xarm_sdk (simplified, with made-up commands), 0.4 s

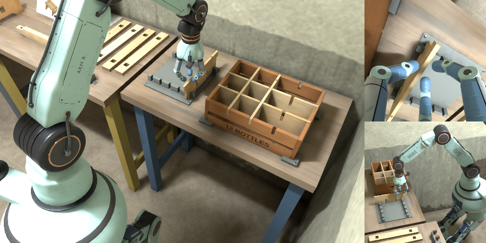R 459 -145 99, -5 1 -100, 18 98 0, 25, tips 0 -20 147, 17 11 146, -18 10 147. Base. Camera -308 -462 822, 59 27 -76, 39 -92 -3
arm.set_servo_cartesian([459.1, -145.1, 99.2, 179.8, -2.7, 169.8])
arm.set_gripper_position(147)
arm.move_thumb(0.0, -20.2, 146.6)
arm.move_index(17.5, 10.6, 146.1)
arm.move_middle(-17.6, 10.1, 146.6)
base.move(0.0, 0.0, 0.0)

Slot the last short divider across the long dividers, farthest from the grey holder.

arm.set_servo_cartesian([458.5, -145.4, 80.1, 179.8, -2.6, 169.8])
arm.set_gripper_position(61)
arm.move_thumb(0.0, -11.4, 146.6)
arm.move_index(13.1, 7.7, 146.2)
arm.move_middle(-10.7, 5.6, 146.6)
